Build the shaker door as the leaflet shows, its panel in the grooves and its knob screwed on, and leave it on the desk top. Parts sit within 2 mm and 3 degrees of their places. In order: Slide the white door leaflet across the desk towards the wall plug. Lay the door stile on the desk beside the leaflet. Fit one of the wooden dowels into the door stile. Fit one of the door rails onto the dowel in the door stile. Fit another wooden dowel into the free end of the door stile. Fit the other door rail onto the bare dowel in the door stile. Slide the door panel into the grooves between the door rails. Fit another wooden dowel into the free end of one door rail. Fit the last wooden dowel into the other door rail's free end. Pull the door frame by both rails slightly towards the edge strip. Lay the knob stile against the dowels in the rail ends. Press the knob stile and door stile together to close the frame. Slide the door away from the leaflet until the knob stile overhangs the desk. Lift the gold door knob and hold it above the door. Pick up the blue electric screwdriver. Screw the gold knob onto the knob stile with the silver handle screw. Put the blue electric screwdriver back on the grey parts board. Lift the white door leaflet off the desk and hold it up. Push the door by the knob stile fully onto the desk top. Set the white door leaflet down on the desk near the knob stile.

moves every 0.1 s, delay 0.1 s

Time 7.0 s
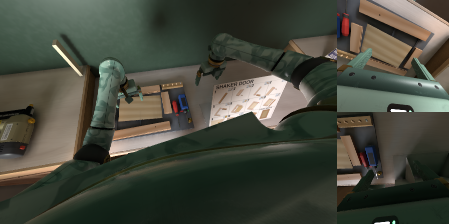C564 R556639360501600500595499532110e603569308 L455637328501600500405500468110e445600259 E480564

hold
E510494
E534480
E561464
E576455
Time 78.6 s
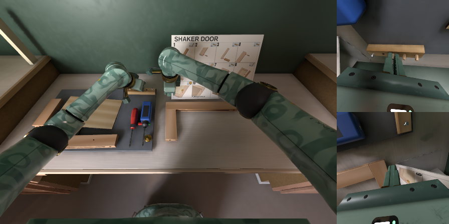C553 R505615363500598521502479598000e557560301 L467618378521582554407500536006e417584288 E500553

hold
hold
hold
R513490498 L500492499
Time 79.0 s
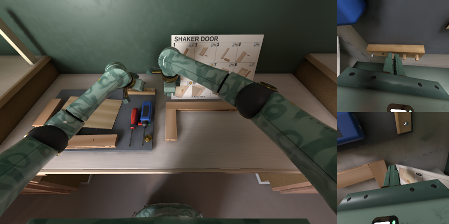C553 R505615363500598521502479598000e557560301 L467618378521582554407500536006e417584288 E500553

R526483497e532493502 L500482499
R533495496 L502469498500501501500
R530514495 L503466493501503503500
R519517497 L508474482502510509500
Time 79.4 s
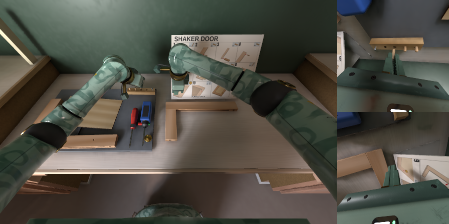C553 R515613361500598521502479598000e567559301 L468610377520582554407499536006e416582289 E500553

L513487471502518516500
L518494463503523520500
L520497461504525522500
L520499463504525522500
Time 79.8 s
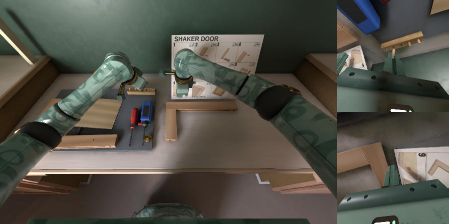C553 R518616361500598521502479598000e571562300 L473604364515583553422477558006e414581290 E500553

L520500465503525522500
L521501468503525523500
L521502471504525523500
L521502474504525522500
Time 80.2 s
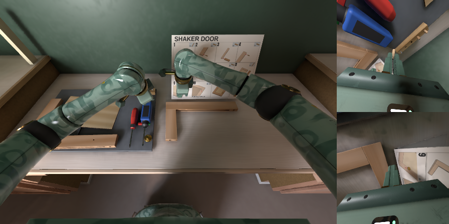C553 R518616361500598521502479598000e571562300 L481605351508583555458453578006e414580290 E500553

L520503477504525522500
L520503479504525522500
L520504481505525523500
L521504483505524523500
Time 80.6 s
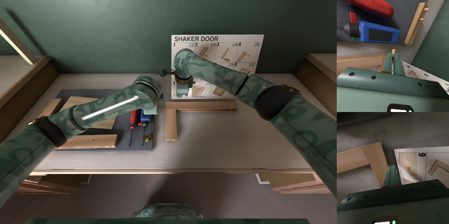C553 R518616361500598521502479598000e571562300 L490606340502580560511441580006e421579293 E500553

L521505485505524522500
L521505487505524522500
L521506489505524523500
L521507491505523523500
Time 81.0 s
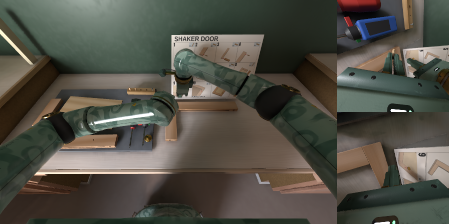C553 R518616361501598521502479598000e571562300 L498608335499576565550444566006e426578295 E500553

L521508494506523523500
L521509497506523523500
L521509499506523523500
L522510502507522523500
